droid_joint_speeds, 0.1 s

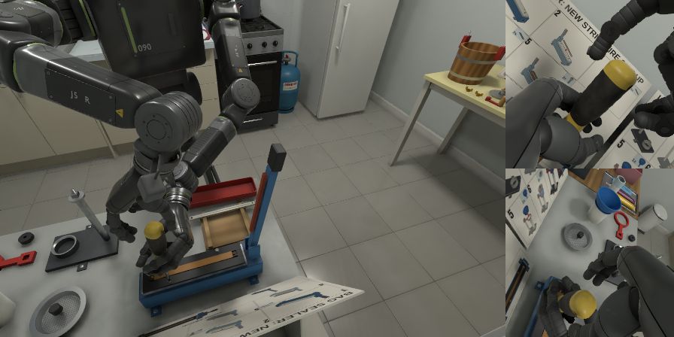R joints 98 16 -113 62 93 -102 157, 551 -200 270, 9 9 -99, -40 -91 -12, 58, tips 15 10 125, 24 83 126, 7 84 125, -10 40 66, -21 39 59. L joints 48 -8 -83 54 131 36 8, 563 -232 190, 40 -90 -17, -92 -40 0, 8, tips 15 -35 125, 24 -58 125, 7 -58 125, -10 -40 66, -22 -39 60. Torso joints 393. Base. Camera 877 -176 659, -63 38 -68, 52 85 -1

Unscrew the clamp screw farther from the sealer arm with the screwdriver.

[-0.11, -0.24, -0.02, -0.43, 0.03, -0.11, -0.12, 0.48, 0.000, 0.019, 0.000, -0.005, -0.026, 0.000, 0.000, -0.020, 0.000, 0.000, 0.000, 0.000, 0.000, 0.000, 0.000, 0.00, 0.00, 0.00, 0.00, 0.00, 0.00, 0.00, 0.92, 0.000, 0.000, 0.000, 0.000, 0.000, 0.000, 0.000, 0.000, 0.000, 0.000, 0.000, 0.000, 0.000, 0.000, 0.000, 0.000, 0.000, 0.000, 0.00]
